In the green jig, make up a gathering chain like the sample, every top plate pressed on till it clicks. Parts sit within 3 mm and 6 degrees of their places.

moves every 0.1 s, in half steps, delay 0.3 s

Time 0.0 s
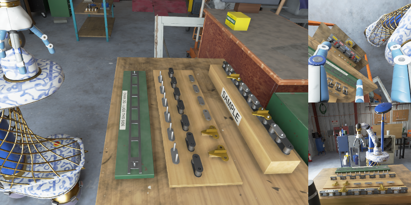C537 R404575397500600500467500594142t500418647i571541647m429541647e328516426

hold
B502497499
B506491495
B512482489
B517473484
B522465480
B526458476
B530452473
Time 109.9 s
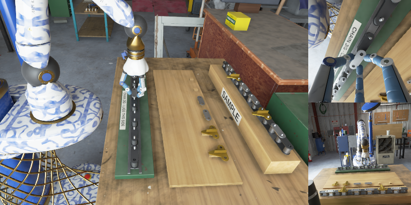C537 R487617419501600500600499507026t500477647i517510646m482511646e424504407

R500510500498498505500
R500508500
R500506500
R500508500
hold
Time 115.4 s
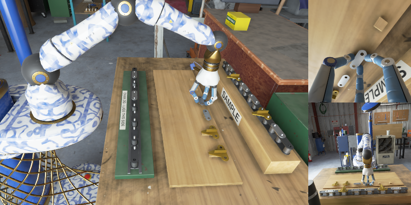C537 R557627425500600500600500507027t500478647i518512646m482511646e478543424

R471472488
R443474476
R419472466
R409472462i500495499m500496500
R406476461
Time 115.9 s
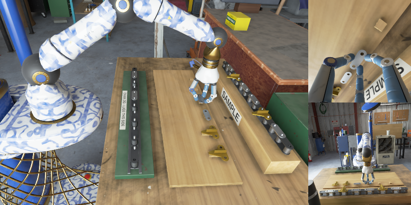C537 R554624424501600500600499507027t500478647i518512646m482511645e475538424

R403480460
R403484460
R403486458
R403490458
R401494458
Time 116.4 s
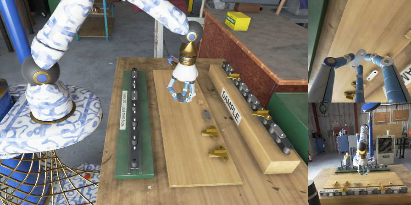C537 R530617414502600500600498507027t500477647i518511646m482511646e456519419

R401498458
R405502459499502503500
R421504465
R439504473
R465502484
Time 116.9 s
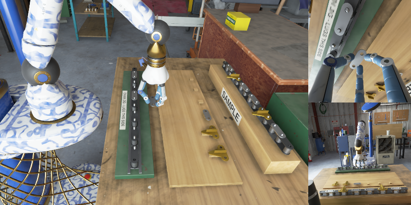C537 R502616403502600501600498507027t500477647i518511646m482511646e435507409

hold
R500500500
hold
hold
R502502499500498506500
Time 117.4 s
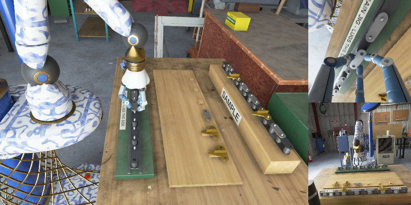C537 R489616398501600500600499507027t500477647i518511646m482511646e424504403

R501506497502496510500
R501508497
R500508500
R500508500
R500508500
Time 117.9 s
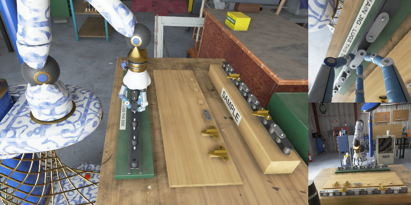C537 R489617398498600500600502508027t500477647i518511646m482511646e427505405

hold
hold
R500500500
hold
Rt500505498i500497499m500498500
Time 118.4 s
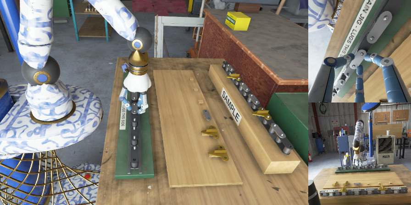C537 R489619398496600501600504508027t500477647i518511646m482511646e429505405

Rt500502500i500499500m500499500
R500500500t500499500i501500500m499500500
Rt500499500i501501500m499500500
Rt500498500i502501500m498501500
Rt500498500i503501500m497501500
Rt500494499i506503500m494503500
Rt500490499i510505500m489506500
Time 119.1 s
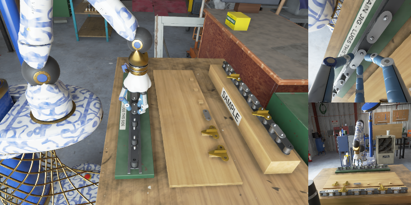C537 R489619398496600501600504508029t500476648i519512646m482512646e429505405

Rt500490499i510505500m490505500
Rt500494500
hold
hold
R500498500
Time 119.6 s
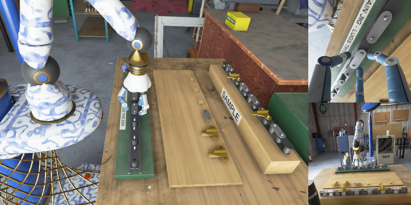C537 R489619398496600501600504508046t500468647i526515646m474516646e429505405

R500484500
R504470500
R531476502
R562490505
R587500506500500500500e570522538
